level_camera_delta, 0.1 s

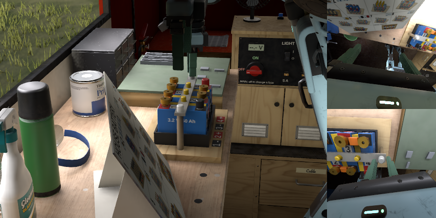R 76 513 1520, -1 100 0, -10 0 100, 28. L 34 324 1060, 0 100 0, 17 0 99, 110. Base. Camera 669, -1 39 92, 100 2 0

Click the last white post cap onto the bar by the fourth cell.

R503468501500500500500 L500500500 B500500500
